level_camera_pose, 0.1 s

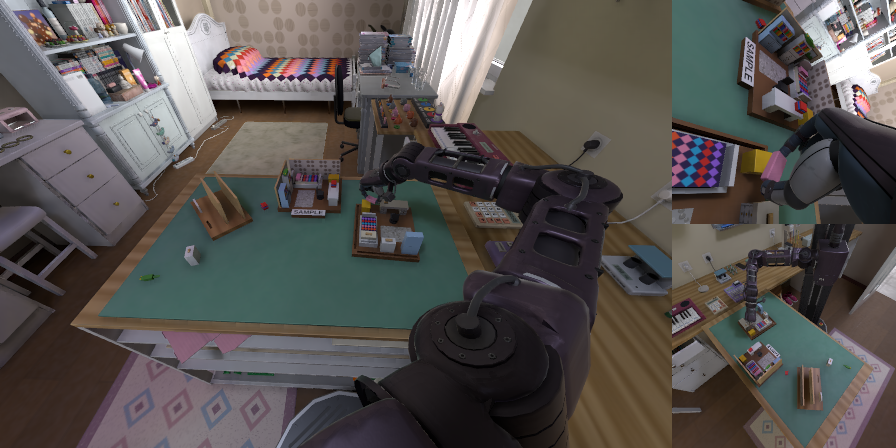R 107 434 527, 16 97 20, -79 0 61, 18, tips 13 19 104, 13 60 106, 6 37 53, -8 36 47, -19 35 43. Base. Head -38 46. Camera 532, 0 72 69, 100 0 0
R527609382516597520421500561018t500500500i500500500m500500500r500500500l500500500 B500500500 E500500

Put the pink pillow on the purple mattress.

R525608374513597523412500548003t501511498i501489498m500499501
